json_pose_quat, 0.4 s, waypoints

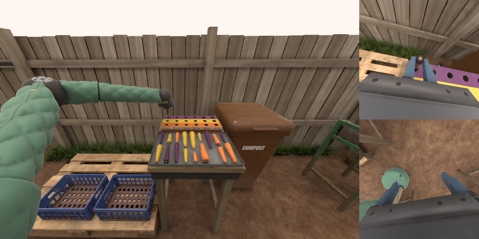R 426 -606 294, 0 0 -100, 0 -100 0, 110. L 998 302 150, 75 16 -64, 21 -98 0, 19. Base. Head 12 27. Camera 148 18 500, 87 19 -46, 21 -98 0
{"right": {"position": [0.426, -0.606, 0.294], "rotation": [0.001, -1.000, 0.000, 0.001], "gripper": 0.110}, "left": {"position": [0.998, 0.302, 0.150], "rotation": [0.046, -0.900, -0.093, -0.423], "gripper": 0.019}, "base": [0.000, 0.000, 0.000], "head": [0.213, 0.473]}

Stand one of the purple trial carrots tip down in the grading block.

{"right": {"position": [0.425, -0.606, 0.294]}, "left": {"position": [0.999, 0.301, 0.142], "gripper": 0.015}, "base": [0.000, -0.001, -0.001], "head": [0.202, 0.475]}
